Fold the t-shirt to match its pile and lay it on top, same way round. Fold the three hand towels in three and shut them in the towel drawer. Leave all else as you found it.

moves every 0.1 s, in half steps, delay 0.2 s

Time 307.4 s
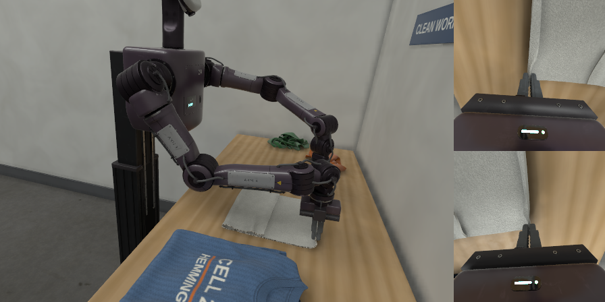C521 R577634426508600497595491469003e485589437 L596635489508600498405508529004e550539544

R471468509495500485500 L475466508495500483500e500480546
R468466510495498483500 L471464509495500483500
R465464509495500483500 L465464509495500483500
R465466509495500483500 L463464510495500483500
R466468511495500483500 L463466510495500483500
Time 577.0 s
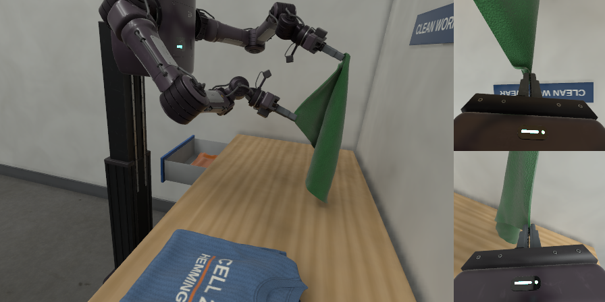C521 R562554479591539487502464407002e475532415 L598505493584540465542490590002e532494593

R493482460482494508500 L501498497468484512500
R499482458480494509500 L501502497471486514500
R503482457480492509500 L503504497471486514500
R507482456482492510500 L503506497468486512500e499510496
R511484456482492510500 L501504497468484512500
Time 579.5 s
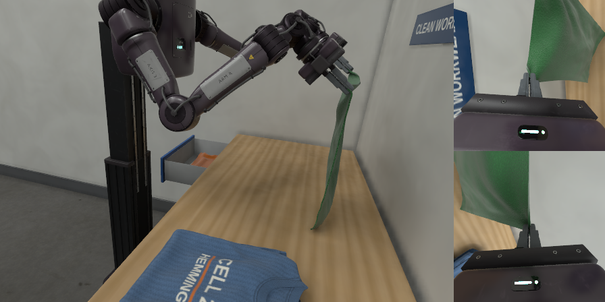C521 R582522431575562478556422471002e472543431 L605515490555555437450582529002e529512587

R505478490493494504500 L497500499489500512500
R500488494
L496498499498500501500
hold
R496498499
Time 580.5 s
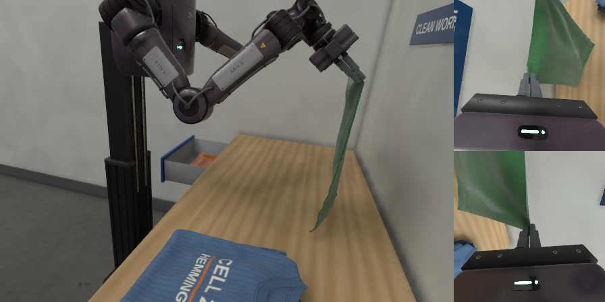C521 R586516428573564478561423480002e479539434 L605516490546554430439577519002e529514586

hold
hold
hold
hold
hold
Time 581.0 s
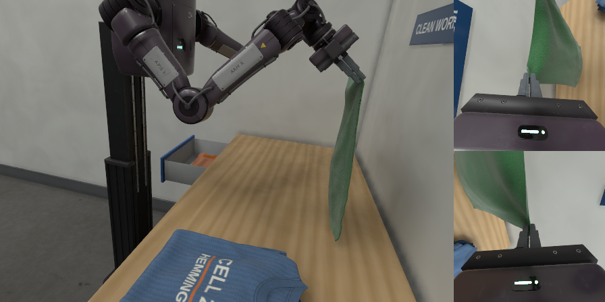C521 R586516428573564478561423480002e479539434 L605516490546554430439577519002e529514586

hold
hold
hold
hold
hold
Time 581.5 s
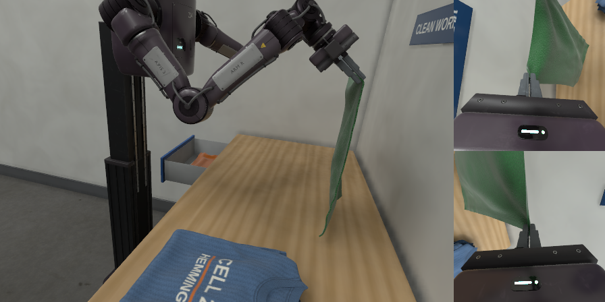C521 R586516428573564478561423480002e479539434 L605516490546554430439577519002e529514586

hold
hold
hold
hold
hold
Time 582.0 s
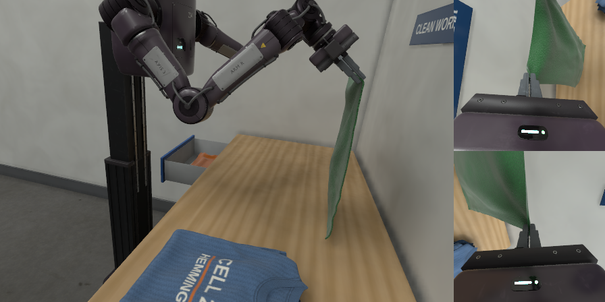C521 R586516428573564478561423480002e479539434 L605516490546554430439577519002e529514586

hold
hold
hold
hold
hold
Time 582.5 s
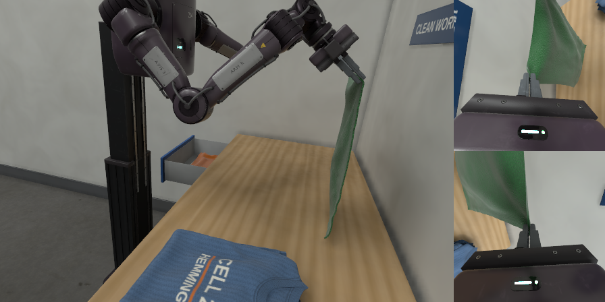C521 R586516428573564478561423480002e479539434 L605516490546554430439577519002e529514586

hold
hold
hold
hold
hold
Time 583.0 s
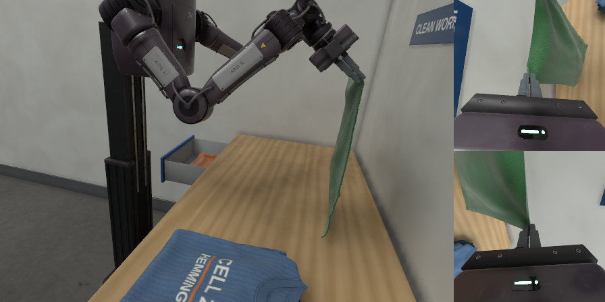C521 R586516428573564478561423480002e479539434 L605516490546554430439577519002e529514586

hold
hold
hold
hold
hold
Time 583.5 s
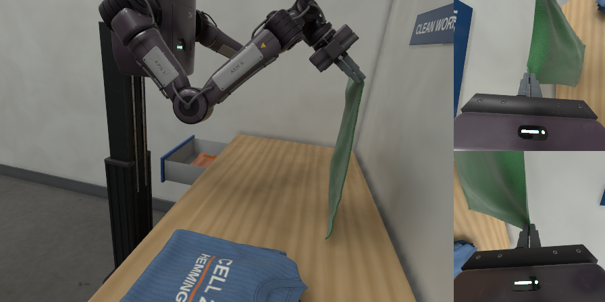C521 R586516428573564478561423480002e479539434 L605516490546554430439577519002e529514586

hold
hold
hold
R486510502499500503500 L487510504501500502500
R474524504 L473524509501500504500
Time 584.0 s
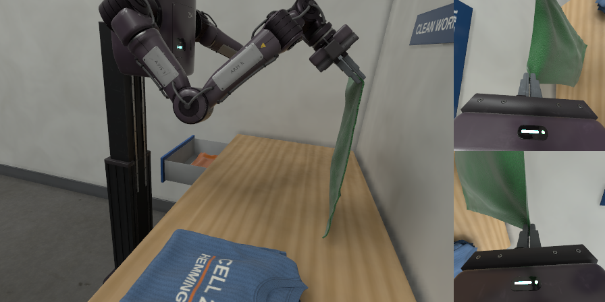C521 R586516428573564478561423480002e479539434 L605516490546554430439577519002e529514586

R463536508499500503500 L463536514501500504500
R454542513501500504500 L454542515501500504500
R450544514502500506500 L450544514501500504500
R450544514 L450544514501500504500
R450544514501500504500 L450542514500500506500
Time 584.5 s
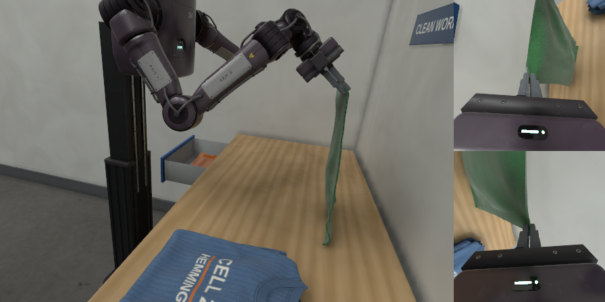C521 R577525430572566477563425480002e472544434 L597524493545556430437575520002e524518592

R449544512502500506500 L450542514502500506500
R452544513502500508500 L450544514502500506500
R450544514502500508500 L450544514502500506500
R450546514502500508500 L451544516502500508500
R450546514502500508500 L451544516502500508500
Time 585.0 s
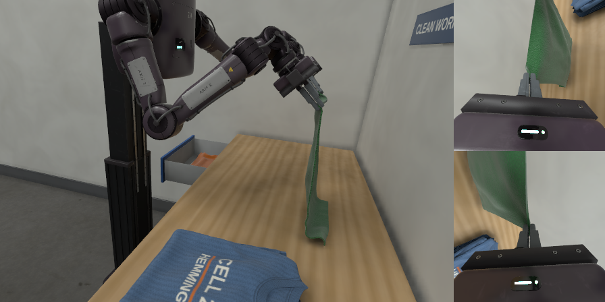C521 R564537435568570478567428479002e459552435 L584537497542559431433571521002e515522601

R450544514502500508500 L449544512502500508500
R449544512502500506500 L449544512502500506500
R449544512502500506500 L450544514502500506500
R450544514502500508500 L450544514502500508500
R450546514502500508500 L451544516502500508500
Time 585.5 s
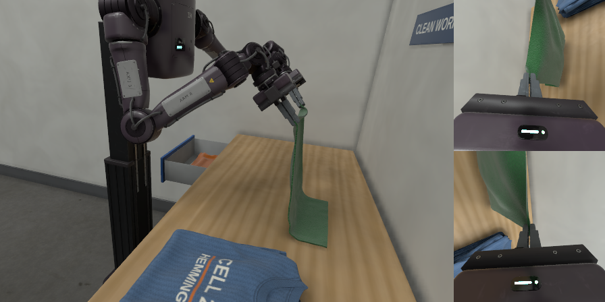C521 R551550439564574479571433478002e444556434 L570550502538563432429567522002e506523609

R452546513502500508500 L451544516502500508500
R452544513503500510500 L450544514502500508500
R450544514503500510500 L450546514503500510500
R450546514503500510500 L450546514504500511500
R450546514504500511500 L450544514504500511500
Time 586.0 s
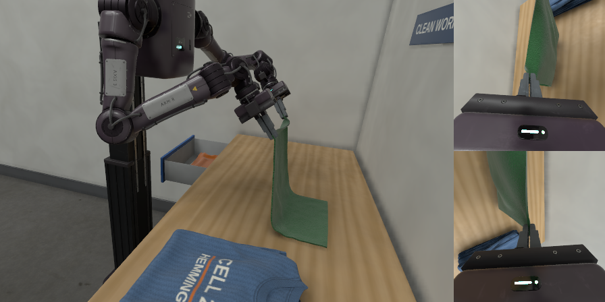C521 R538562443558579481575439476002e430556431 L557562506533567434424561524002e497522616

R450546514504500513500 L450544514504500511500
R450546514504500513500 L449546517506502511500
R450546514504500513500 L449546517506500511500
R448544515504500511500 L448546515504500513500
R448546515504500511500 L450546514504500513500
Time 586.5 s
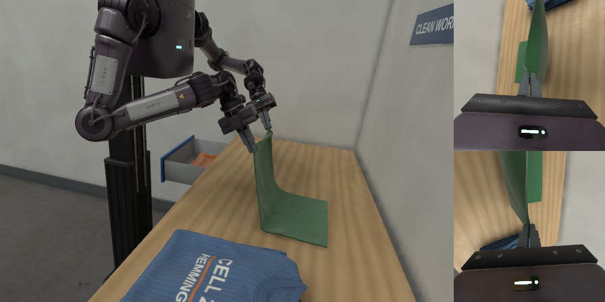C521 R524575447549586484582448474002e418554429 L544575510526573436418551526002e491519620

R450546514504500513500 L450546514504500511500
R451546516504500513500 L450544514504500511500
R451546516504500511500 L451544516504500513500
R450546514504500511500 L451546516504500511500
R450546514504500511500 L450546514504500511500
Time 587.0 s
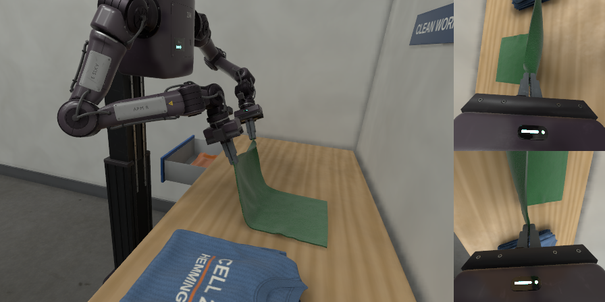C521 R511588451539591487587459472002e409551426 L530588514517577439413541528002e486518623

R450548514504500511500 L450546514504500511500
R450548514504500511500 L450546514504500511500
R451546516504500511500 L450546514503500510500
R451546516504498511500 L451546516505500509500
R451548516504500511500 L452546515506500511500
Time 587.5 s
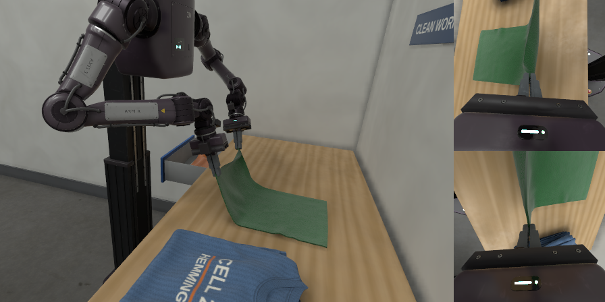C521 R497602455529595490591469471002e404546418 L517601518508581441409530529002e482519623

R452546515504500511500 L452546515504500511500
R456544512503500510500 L454544513503500510500
R458540512504500507500 L459540511503500510500
R467532509504500507500 L468532510502500508500
R475522508502500506500 L475522508502500506500
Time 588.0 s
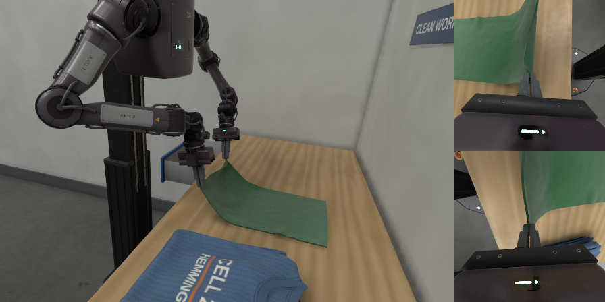C521 R485614459520598493593479471002e403542413 L505614522501583444407521529002e478521623

R485512505 L485510505
R494502502501500502500
hold
R498500501
hold
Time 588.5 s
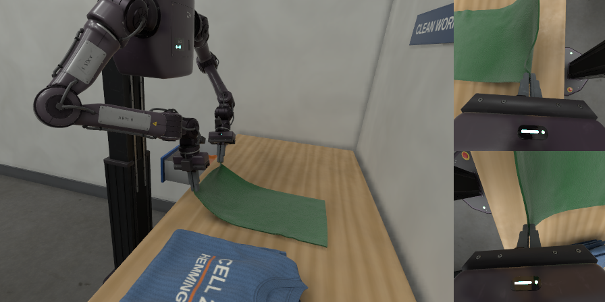C521 R481618461516599495594483470002e402541412 L500618524498584445406517530002e476523622

hold
hold
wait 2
R508494498 L510494497
R522488495501500502500 L523490493501500502500
R532486494501500504500 L537488490501500504500
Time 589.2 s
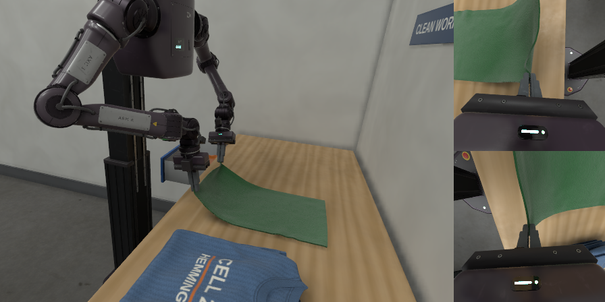C521 R481618460516599494594483470002e402541413 L501618524498584445406517530002e477523622

R537486490502500506500 L545486490502500506500
R540488487 L547486489502500506500
R541490489501500504500 L544490488502502506500
R542490488499500504500 L544492486
R542492488502500506500 L544492488501500504500
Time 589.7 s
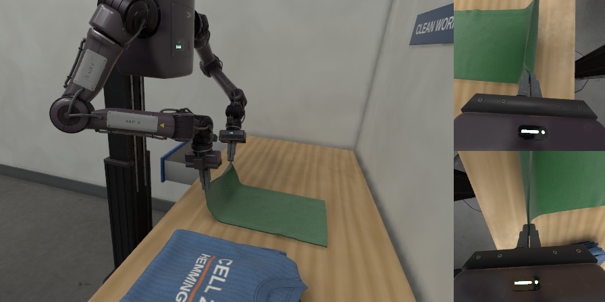C521 R491615458513599496594486470002e401550431 L512615521495584446405513530002e481526619

R542496486502500506500 L544494488504500505500
R540498487501500504500 L544496488504500505500
R542498486501500504500 L544500488502500506500
R542502486502500506500 L544502488502500506500
R542504488502500508500 L544504486502500506500
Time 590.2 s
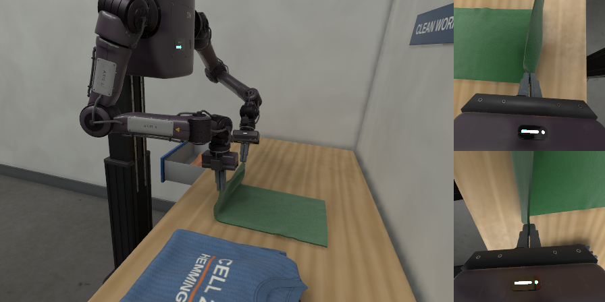C521 R504614455508600497595491470002e412557447 L526614518491585448405508530002e489532612

R542508486502500508500 L544508486502500508500
R542510486502502506500 L544510488504500507500
R542512486502502506500 L544512486504500507500
R540514487502500506500 L544514486502500506500
R540516487502500506500 L542516486502500506500
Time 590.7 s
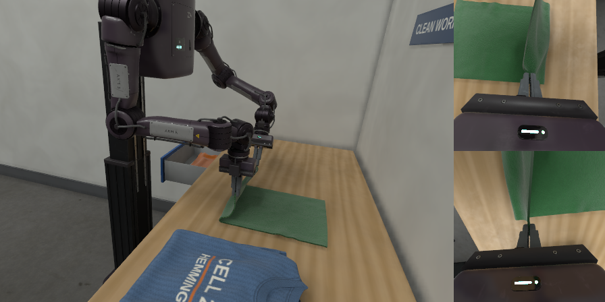C521 R516616451502600499595498469002e427559453 L539616514485585449405502530002e498537601

R538516488502500506500 L538518488504500507500
R536518488502500506500 L538518488504500505500
R536524488502500506500 L536522488502500506500
R534528487502500506500 L536528488502500506500
R532530488502500506500 L534532489504500505500
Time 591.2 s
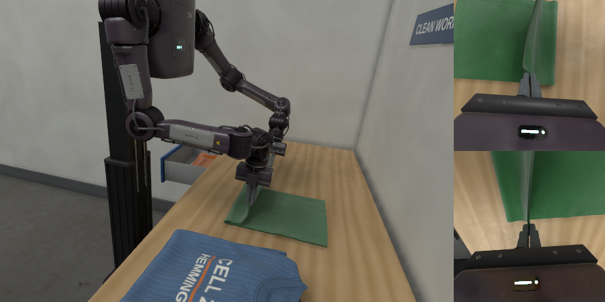C521 R528622448495600501595505469002e442558451 L551622511480585451405495531002e508538588

R530534488501500504500 L532534490503500503500
R527536491501500504500 L527536491501500504500
R523534493503500503500 L521534493502498506500
R513526496503500503500 L509524495
R505516496501500502500 L501514497503500501500e523474423
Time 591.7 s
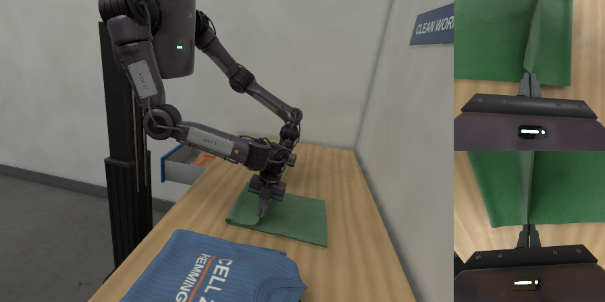C521 R537631445490599503595510470002e456555445 L560632508475584452405490530002e518536570

R502510499 L501508502e523468421
R502510499 L504506499502498499500e516474440
R502510499501500502500 L504508499e508486460
R503510497 L503504501
R504514499501500502500 L503506503
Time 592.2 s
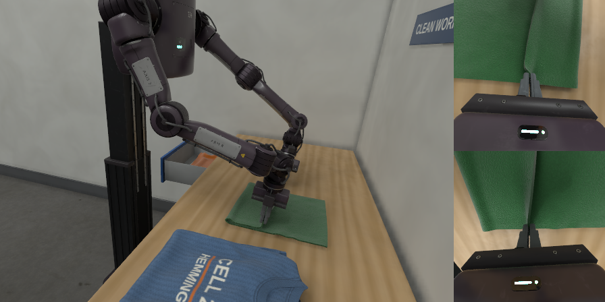C521 R539636445489599503595512470002e462552443 L563637507475584453405488529002e524530552

R504516499501500502500 L498508501501502504500e501496497
R500510500 L490504501e502498506
hold
hold
hold
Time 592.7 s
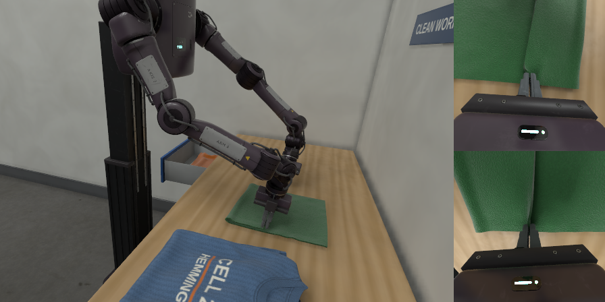C521 R541640444487599504594513470002e466549442 L565639507473584453406486530002e525528549

hold
hold
R496494499 L482494504e504498526
R494488500 L478484505e508494556
R494488502499500498500 L477476505497500499500e503498568
R496488501 L477476505497500497500
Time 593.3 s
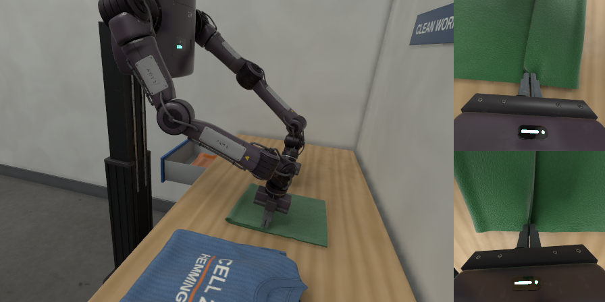C521 R541640444487599504594513470002e466550442 L564639507473584454406486530002e525528552

R496492499501500497500 L480484504
R497498497501500497500 L484492501497500499500
R498504494 L487504498
R502508493 L489512499
R503510495 L491514499
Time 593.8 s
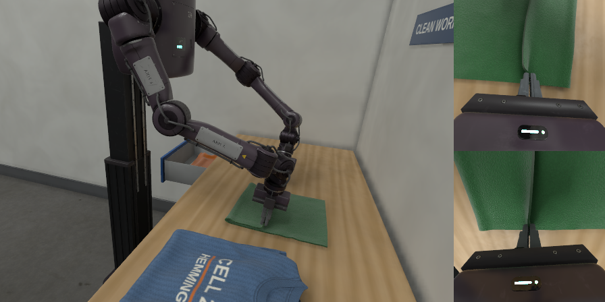C521 R540638444489599504595511470002e463551442 L560635509475584452405489530002e525528569

R501508497 L494512500
R499502498
hold
hold
hold
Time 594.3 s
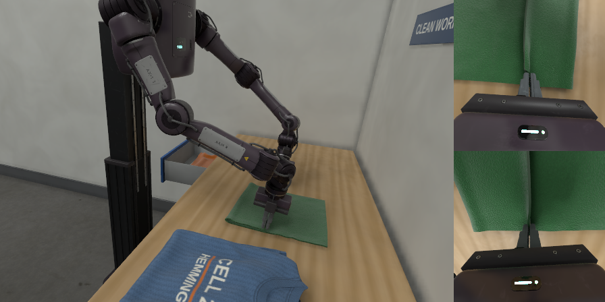C521 R541640443489599504595511470002e466550441 L559639509475584452405489530002e524530567

L496498499
R496496501 L494496500
R492486502499500498500 L492486501501500497500
R487472504499500496500 L490474503
R480460509499500496500 L485464505499500496500
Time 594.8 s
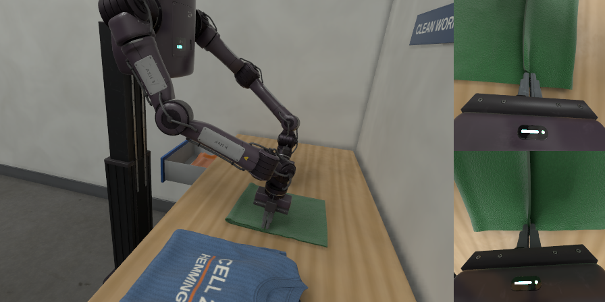C521 R541640443490599504595511470002e465550441 L558638509475584452405489530002e524530567

R474456511499500496500 L478458505499500496500
R470456512497500497500 L477456507499500496500
R470458510497500497500 L475458508498500494500
R468462510498500494500 L473462507498500494500
R465464509498500494500 L469464508498500494500
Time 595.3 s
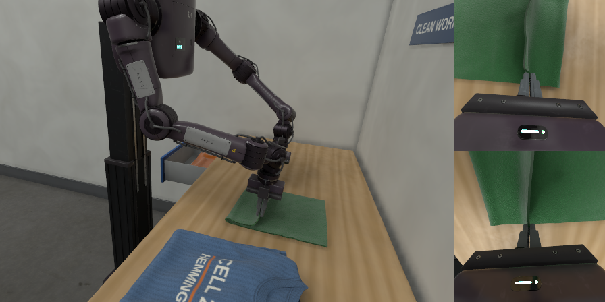C521 R535629446494600501595506470002e454555444 L554628510479585451405494530002e522527583

R461464510498498494500 L465464509498500494500
R459464511498500494500 L458468512498502494500
R456468512498500494500 L456470512496500493500
R454474513498500494500 L454474513496500493500
R454482515498500494500 L454480513498500494500
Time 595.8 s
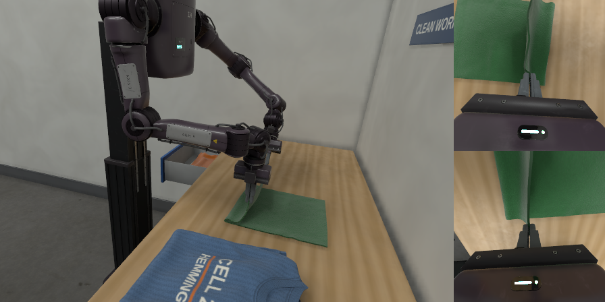C521 R525619449500600499595500470002e440558450 L545619513484585450405500530002e516523598

R456488512498500494500 L454486513498500494500
R455492510498500494500 L454490513498500492500
R454494513500500494500 L452492513498500492500
R452496513500500494500 L452494513498500494500
R456496512498500494500 L456496512498500494500
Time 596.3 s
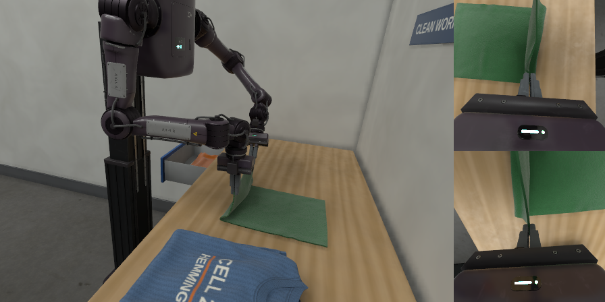C521 R513615453506600498595494470002e425559451 L532615517490585448405507530002e509519609

R465498509 L463498510
R475500506499500496500 L473500507499500496500
R486500502 L486500502
hold
L497498499
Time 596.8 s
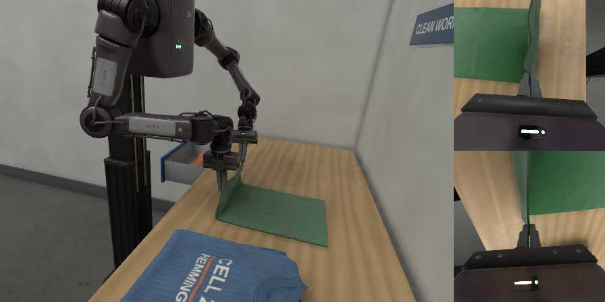C521 R503614456510599496595489470002e413556445 L522614520493585447405511530002e503516615

hold
hold
hold
hold
hold
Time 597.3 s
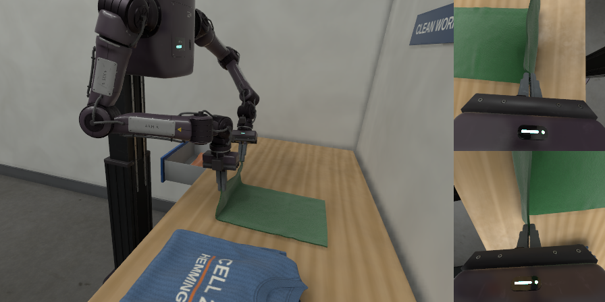C521 R504614456510599496595490470002e413556445 L522614520493585447405511530002e503516616

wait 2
R499500498 L500498500
R510500497 L510500497500500500500
R523500493503500501500 L522500491501500502500
R534502487502500506500 L532502488502500506500
R539506485502500506500 L537504486502500506500
R541506485502500506500 L540506487502500506500
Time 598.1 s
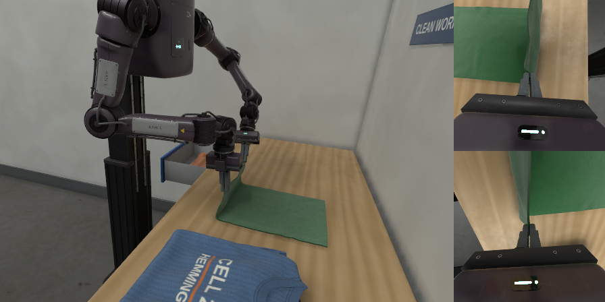C521 R507614455509600497595491470002e415557447 L526614519491584447405509530002e504517614

R537508486502500506500 L537508486502500506500
R536510488501500504500 L536510486502500506500
R536510486501500504500 L534512487504500505500
R536512486504500505500 L534512487504500505500
R536514486502500506500 L534514487501500504500
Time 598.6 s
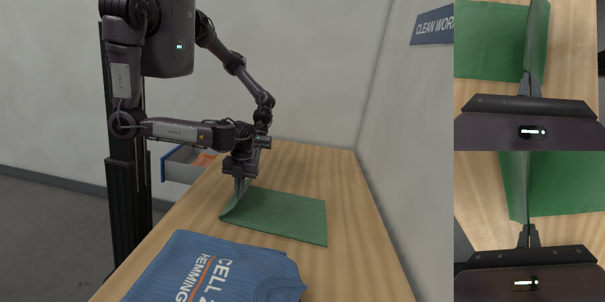C521 R519617451502600499595497470002e430559451 L537617516486585449405502530002e510521606

R534518487501500504500 L532516488501500504500
R534522487501500504500 L532520488501500504500
R532526488501500504500 L532524488501500504500
R530528488501500504500 L530526488503500503500
R528532489 L526526489504500505500
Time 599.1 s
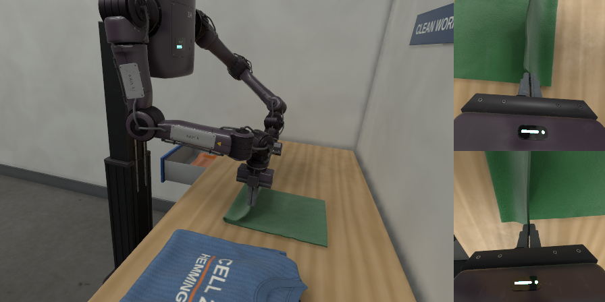C521 R529623448497600501595503470002e443558449 L547623512482585450405498530002e516525596

R526532489503500503500 L524528490
R524532488 L523532493501500504500
R521534493501500502500 L519532494
R517534493 L515532493503500501500
R515530493 L511532494
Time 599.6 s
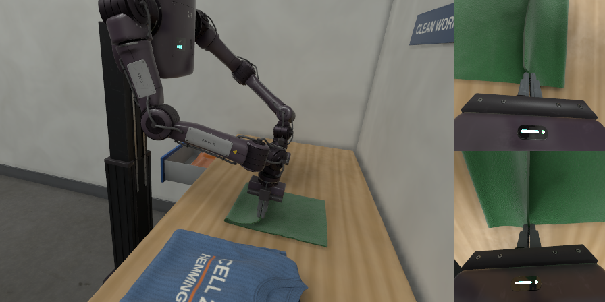C521 R537632445494600503595507470002e455554443 L555631510478584451405493530002e521529582

R511526496501500502500 L508526498501500502500
R506520498 L504518499
R502508499 L499508498
hold
hold
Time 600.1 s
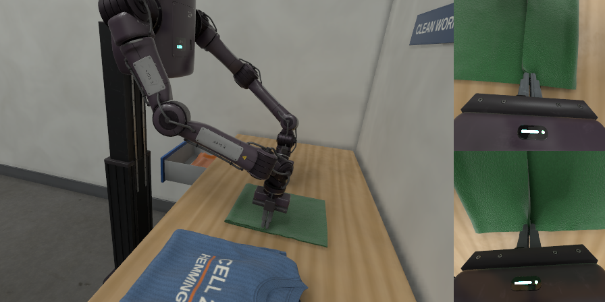C521 R541640444492600502595509470002e463551441 L558639509477584452405491530002e523531570

L496496501
hold
hold
R501498497 L499498498
R505498496 L503498497
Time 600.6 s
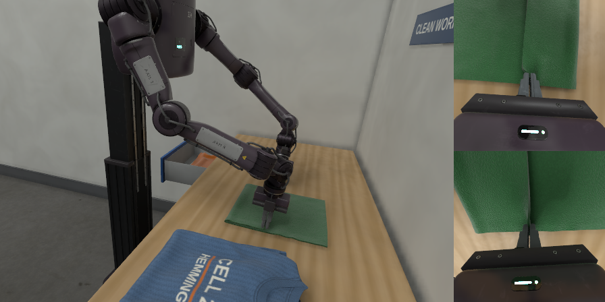C521 R541640444492600502595508470002e464550441 L558639509477585452405492530002e523531569

R507498496 L505498496
R507498496503498501500 L503498497
hold
R497498499500500500500
hold
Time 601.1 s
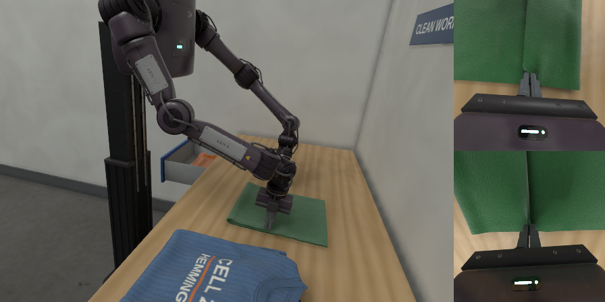C521 R543640443491600503595509471002e466549440 L560639508477584452405491530002e523531566

L496496501
R497498499500500500532 L496498501500500500532
hold
hold
hold
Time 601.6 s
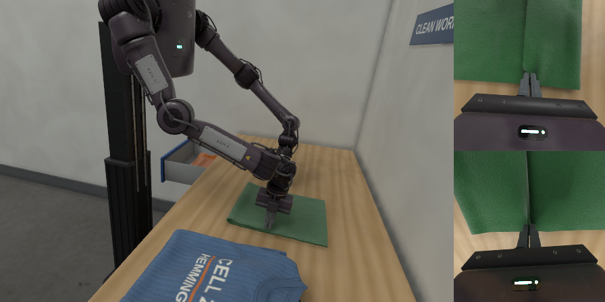C521 R543640443492600503595509470002e467549440 L560639508477584452405492530002e524531566

hold
L496496499
R496498501
hold
hold
hold
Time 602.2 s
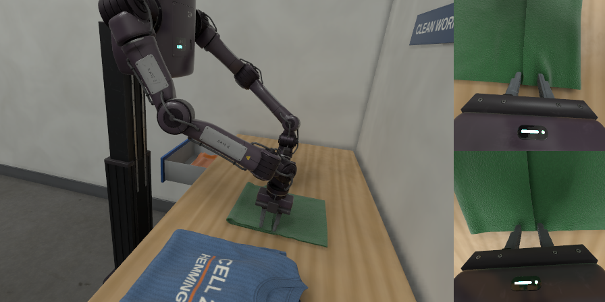C521 R543640443492600503595509470034e467549440 L560639508477584452405491530034e524531566

hold
hold
L494496500
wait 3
R503480497 L503478503
R513458494499500498500 L512458505
